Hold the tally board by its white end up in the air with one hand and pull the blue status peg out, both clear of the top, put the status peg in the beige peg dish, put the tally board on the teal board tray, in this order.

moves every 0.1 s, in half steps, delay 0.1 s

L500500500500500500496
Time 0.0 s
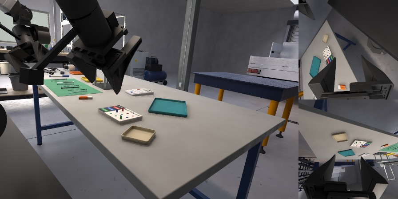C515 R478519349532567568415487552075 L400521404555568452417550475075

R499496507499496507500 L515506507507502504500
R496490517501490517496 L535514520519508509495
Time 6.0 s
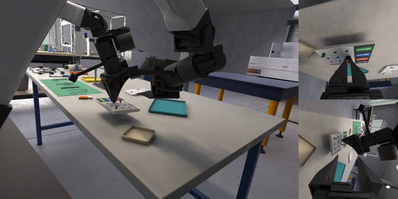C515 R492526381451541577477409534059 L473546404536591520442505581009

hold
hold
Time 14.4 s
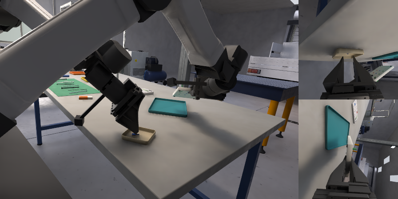C515 R538530415506535594497406535012 L496555370574566510483505598028

R470462633517522496500 L421408545492492509500
R479480616514522499500 L410422552492490512500
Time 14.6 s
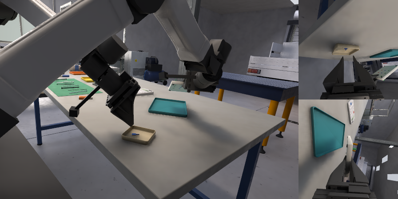C515 R533526425508532594496405532012 L492549372573568510482505598028

R484492595510520501500 L405438552493490515500
R490502576507518501500 L407450549493490515500
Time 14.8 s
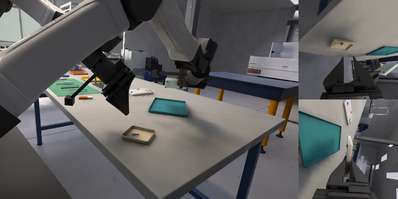C515 R529525434511531594498405531012 L487543376572568511480505598028

R498508557503514503500 L419456541492492512500
R503510539502512504500 L432460533494492510500
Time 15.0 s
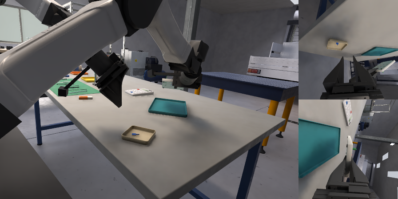C515 R526527439513531594500405532012 L481540380569571513477505597028

R508506528500510503500 L449466522
hold
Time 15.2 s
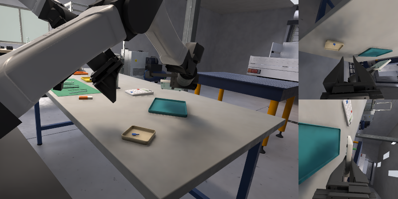C515 R525528442515532594501405532012 L476538383567573513475505597028

hold
hold
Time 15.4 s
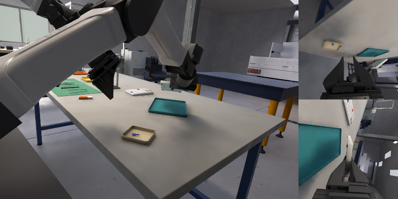C515 R526530442516534593502406534012 L474537384567573514474505596028

R505504515500502497500
R505518515495502493500
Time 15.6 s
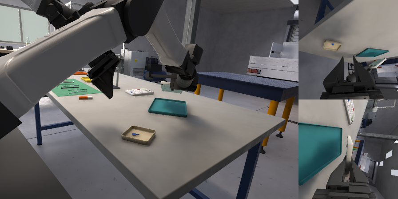C515 R526530442517534592503406534012 L474537384566574514474505596028

R505530515492502493500
R501540514490500494500
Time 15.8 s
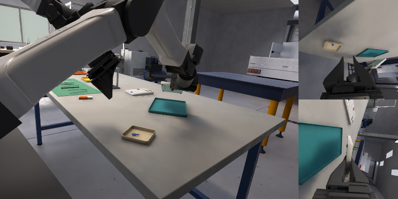C515 R526531443517535592503406535012 L474537384566574514474505596028

R498542514490500494500
R498538514491500495500
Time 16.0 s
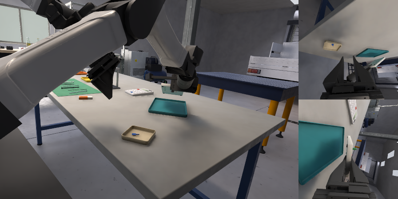C515 R527533443518537591502407538012 L474537384566574514474505596028

R497528516
R500520516497500495524
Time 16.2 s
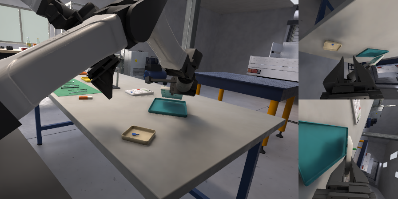C515 R526537442518541590503409541012 L474537384566574514474505596028

R502522513495502496500
R506528508493504496536
